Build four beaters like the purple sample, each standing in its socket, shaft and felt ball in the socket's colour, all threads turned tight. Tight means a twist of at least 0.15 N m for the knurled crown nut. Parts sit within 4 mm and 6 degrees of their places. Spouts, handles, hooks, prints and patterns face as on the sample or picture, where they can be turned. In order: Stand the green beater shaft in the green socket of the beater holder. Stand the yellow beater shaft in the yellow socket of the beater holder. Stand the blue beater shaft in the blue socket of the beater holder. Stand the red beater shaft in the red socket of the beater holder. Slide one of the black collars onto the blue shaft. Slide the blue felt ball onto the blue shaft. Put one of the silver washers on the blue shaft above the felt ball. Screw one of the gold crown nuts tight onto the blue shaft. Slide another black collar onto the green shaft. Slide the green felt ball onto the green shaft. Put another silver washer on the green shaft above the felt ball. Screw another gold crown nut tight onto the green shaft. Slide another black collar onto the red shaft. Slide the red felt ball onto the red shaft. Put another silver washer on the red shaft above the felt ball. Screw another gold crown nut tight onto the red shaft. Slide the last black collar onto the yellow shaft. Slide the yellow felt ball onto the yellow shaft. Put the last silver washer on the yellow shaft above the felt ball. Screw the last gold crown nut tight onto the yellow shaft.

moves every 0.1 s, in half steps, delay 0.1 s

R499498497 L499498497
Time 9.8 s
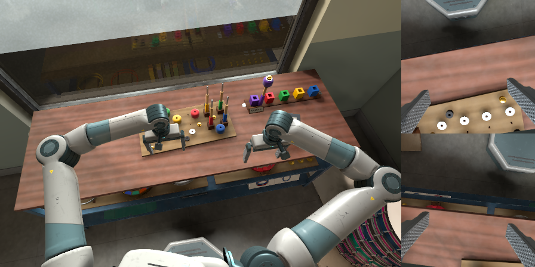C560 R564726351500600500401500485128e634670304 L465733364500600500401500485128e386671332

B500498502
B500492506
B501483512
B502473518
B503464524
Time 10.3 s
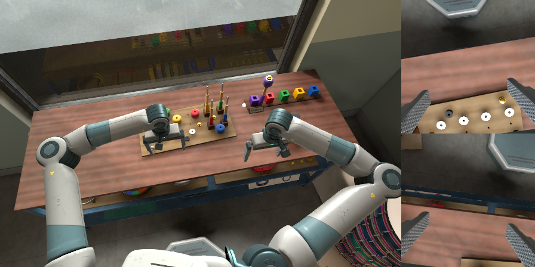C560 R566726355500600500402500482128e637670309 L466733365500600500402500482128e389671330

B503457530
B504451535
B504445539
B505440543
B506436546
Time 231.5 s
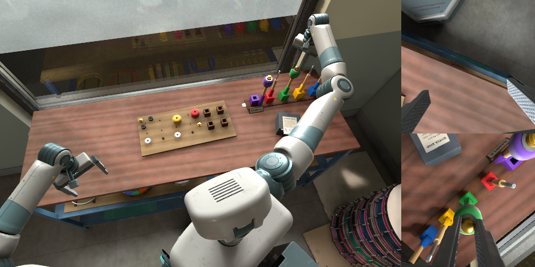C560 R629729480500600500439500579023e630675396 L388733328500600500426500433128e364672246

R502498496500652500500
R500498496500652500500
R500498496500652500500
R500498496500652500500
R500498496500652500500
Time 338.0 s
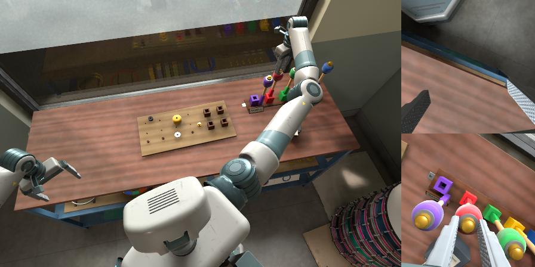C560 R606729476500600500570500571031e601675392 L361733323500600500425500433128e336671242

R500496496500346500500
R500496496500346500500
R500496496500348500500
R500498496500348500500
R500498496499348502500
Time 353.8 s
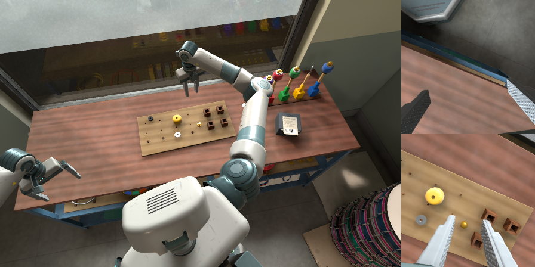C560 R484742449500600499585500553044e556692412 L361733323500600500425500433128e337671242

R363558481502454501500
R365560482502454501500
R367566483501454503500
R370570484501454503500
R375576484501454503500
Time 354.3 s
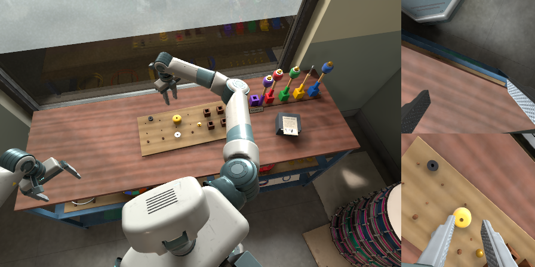C560 R457754446500600500564500577044e532698413 L361733323500600500425500433128e336671242

R378580483502456501500
R384586483502456501500
R395588483502456501500
R415578485502454501500
R438564488502456501500
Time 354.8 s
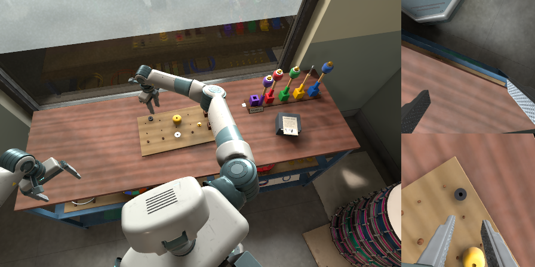C560 R433771443500600499538500593044e510704409 L361733323500600500425500433128e336671242

R463540491502468501500
hold
hold
hold
hold
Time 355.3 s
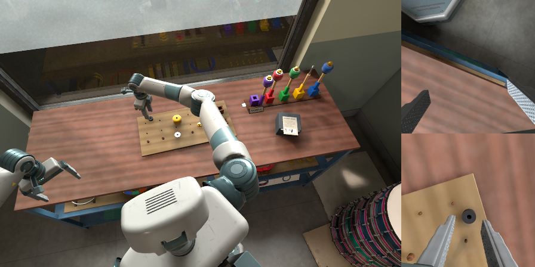C560 R427778442500600500521500598044e505706407 L361733323500600500425500433128e336671242

hold
hold
R502498501
R504498502
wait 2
R502518501
R502540501
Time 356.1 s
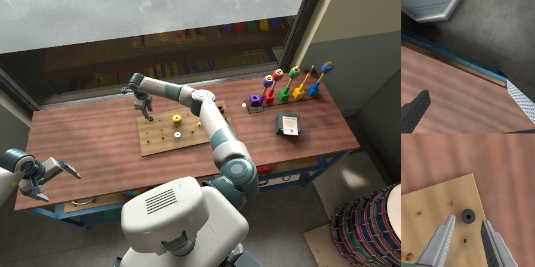C560 R427778443500600500521500598044e505706407 L361733323500600500425500433128e336671242

R503554499
R503554499
R503542499
R503532499
R503520499
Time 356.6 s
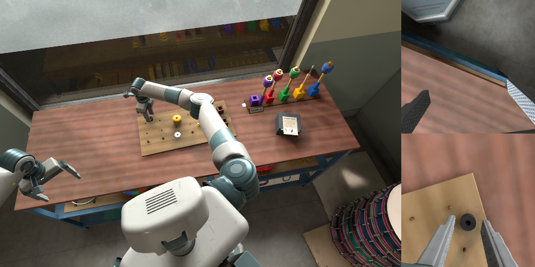C560 R427788443500600500521500598044e503710405 L361733323500600500425500433128e336671242

hold
R503504499499500502500
hold
R503500499
R501498498500500500460
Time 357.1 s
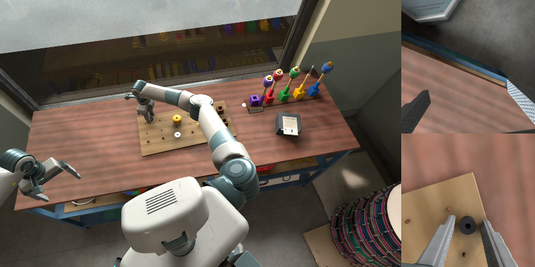C560 R427790443500600500521500598044e503711405 L361733323500600500425500433128e336671242

R501498498500500500460
R501498498500500500465
hold
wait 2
R504476500500494500500
R511452500500488500500
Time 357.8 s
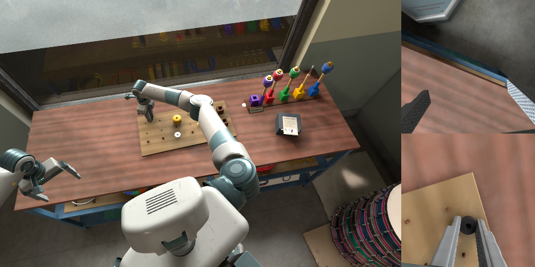C560 R427790443500600500521500598025e503711405 L361733323500600500425500433128e336671242

R538426507500478500500
R569412515500472500500
R601414522500466500500
R619420525500464500500
R629428528498462499500
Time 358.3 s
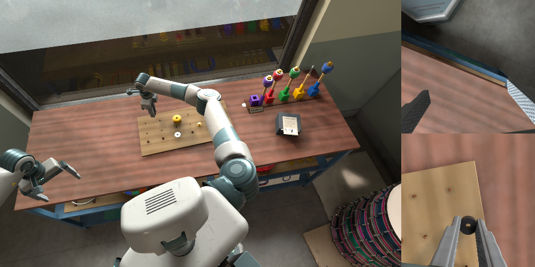C560 R437776446500600501505499600025e518704411 L361733323500600500425500433128e336671242

R633434528498464499500
R635440529498464499500
R635444529498464499500
R637446530498462499500
R637446530498462499500
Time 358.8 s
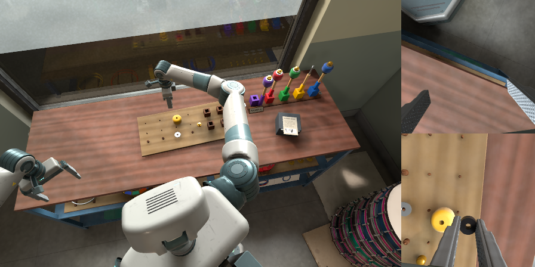C560 R463764452499600500480500598025e543696413 L361733323500600500425500433128e336671242

R637448530500462500500
R637448530500464500500
R637450530501464498500
R639450530501464498500
R639450530501462498500
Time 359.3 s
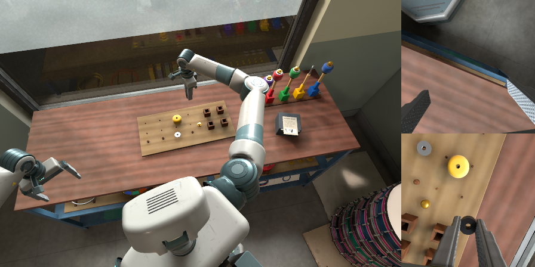C560 R491754458499600500455500589025e564689410 L361733323500600500425500433128e336671242

R639450530500462500500
R639450530500464500500
R637450530500464500500
R637450530501464498500
R638448528501462498500
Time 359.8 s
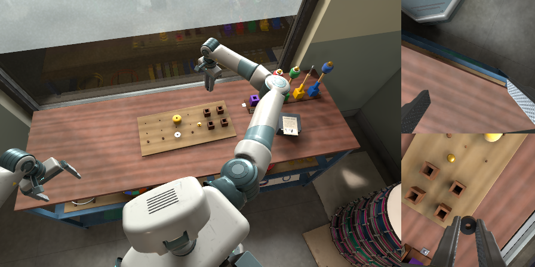C560 R518745464499600500434500575025e581682404 L361733323500600500425500433128e336671242

R638448528501462498500
R638448528500462500500
R637448530500464500500
R637446530500464500500
R635446529501464498500
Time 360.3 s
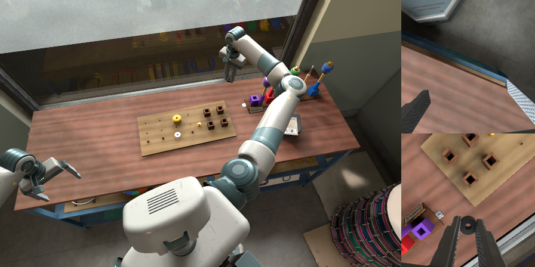C560 R548734471499600500416499554025e592677398 L361733323500600500425500433128e336671242

R635444529501462498500
R631444527501462498500
R626446525501462498500
R604454521501464498500
R580462515501466498500
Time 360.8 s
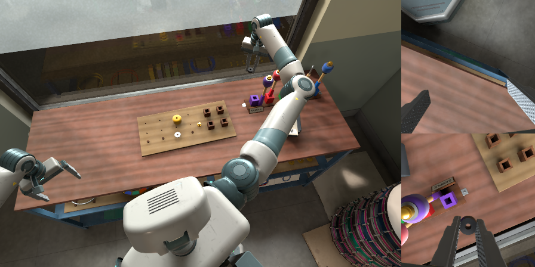C560 R571725477499600499406499533025e595674396 L361733323500600500425500433128e336671242

R548476509501474498500
R525486502
hold
hold
hold
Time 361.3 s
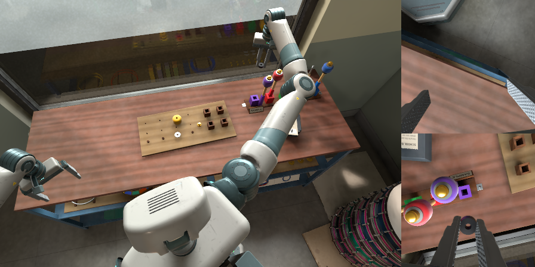C560 R580721479500600499402500520025e594673397 L361733323500600500425500433128e336671242

hold
hold
hold
R495496496
hold
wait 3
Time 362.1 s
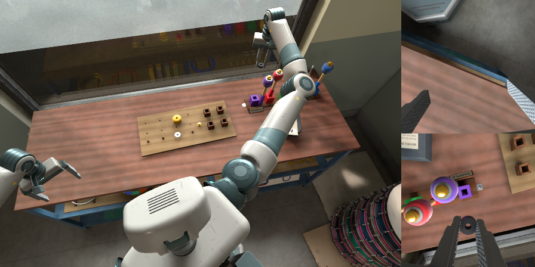C560 R579721479500600499402500520025e594673397 L361733323500600500425500433128e336671242

B498497500
B494490498
B487478496
B480466495
B475456494
B471449492
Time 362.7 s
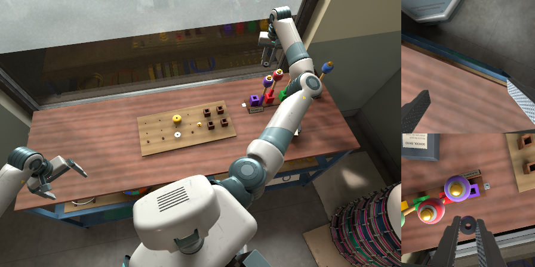C560 R592720479501600500402501521025e611673398 L372734326501600500425500434128e351671247

B468445490
B466443491
B467445491
B470448492
B474455492
